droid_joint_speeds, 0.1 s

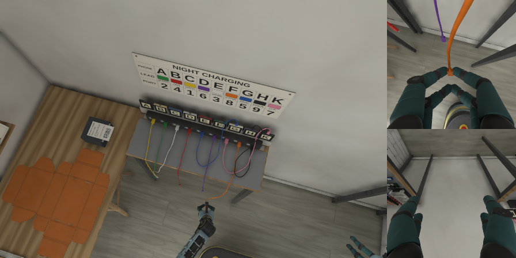R joints 27 76 22 132 -92 109 128, 391 -350 1056, 57 0 -82, 0 100 0, 112, tips 19 -66 131, 19 66 131, -19 66 131, -19 -66 131. L joints -17 25 -18 105 -2 -58 134, 399 264 534, 46 11 -88, 25 -97 1, 5, tips 19 8 130, 19 -13 131, -19 -5 130, -19 5 130. Torso joints 568. Base. Camera 267 294 2227, 32 10 -94, 28 -96 0

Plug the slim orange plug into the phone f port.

[0.01, 0.01, -0.01, -0.01, 0.01, -0.01, 0.00, 0.00, 0.000, 0.000, 0.000, 0.000, 0.000, 0.000, 0.000, 0.000, 0.000, 0.000, 0.000, 0.000, 0.04, 0.22, 0.42, 0.60, 0.69, -1.01, -0.08, 1.00, 0.000, 0.000, 0.000, 0.000, 0.000, 0.000, 0.000, 0.000, 0.000, 0.000, 0.000, 0.000, -0.003, 0.000, 0.000, 0.00]
